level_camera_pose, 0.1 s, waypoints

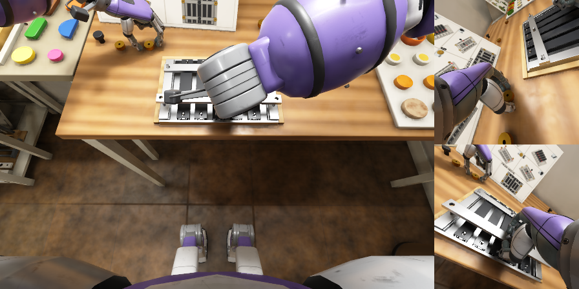R 7 392 262, 0 100 0, 3 0 100, 9, tips 18 30 107, 20 62 108, 6 45 63, -10 43 56. L -194 417 469, 0 100 1, -91 0 -40, 38, tips 15 -20 125, 24 -73 125, 6 -73 126, -10 -40 66. Base. Head 0 69. Camera 434, 0 93 36, 100 0 0
R502598316500600500503500600009t500500500i500500500m500500500r500500500 L451604367500600501409500460038t500500500i500500500m500500500r500500500 B500500500 E500500

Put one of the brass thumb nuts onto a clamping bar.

R502599316499600500502500600000t500511494i500488494m500499500 L451604367500600500409500459038i500499501r500500499 E500498
